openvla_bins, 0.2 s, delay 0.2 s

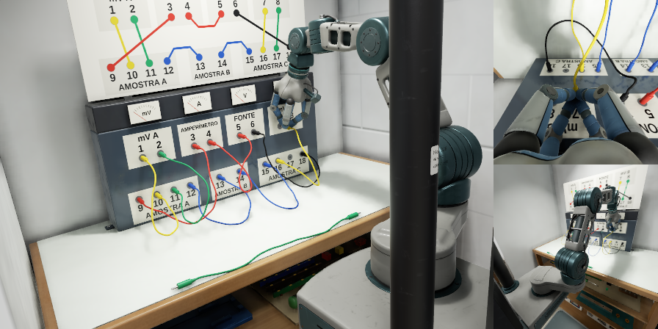R 123 -132 1249, -13 78 62, -96 -25 11, 4, tips 0 -13 157, 13 0 157, 0 10 156, -9 0 156. Base. Camera 441, -10 -95 -28

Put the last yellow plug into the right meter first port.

126 127 131 128 128 128 0 128 128 128 128 128 128 128 128 128 128 128 128 128 128 128
